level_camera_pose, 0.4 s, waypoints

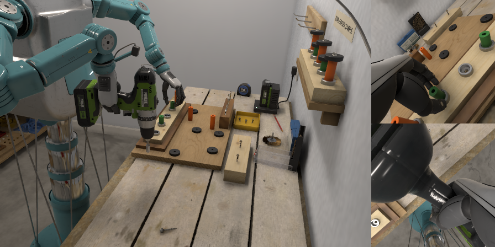R -190 391 922, 9 68 73, -9 74 -67, 0, tips 15 58 109, 21 44 88, 5 37 78. L -42 557 1346, -2 99 -11, -88 3 48, 31, tips 15 -24 124, 21 -70 125, 4 -70 125. Base. Camera 648, 1 44 90, 100 -3 0
R452598480509568573491574433000t500500500i500500500m500500500 L490639586498599489412503548031t500500500i500500500m500500500 B500500500

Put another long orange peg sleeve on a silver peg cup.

R452597480510569572492572431000t506531472i498488487m501498490 L493632585499600493414502551032m500499501
